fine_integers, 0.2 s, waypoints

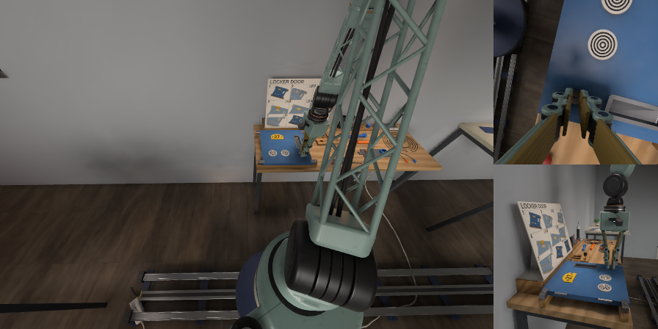R 481 -435 77, 0 0 -100, 94 -34 0, 13. Base. Camera 47 175 774, 56 -30 -77, -47 -88 0
48116,-43504,7661,-25682,-18044,-8,1261,0,0,0

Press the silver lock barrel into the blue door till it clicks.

48118,-43501,6503,-25696,-18039,-20,1261,4,9,1
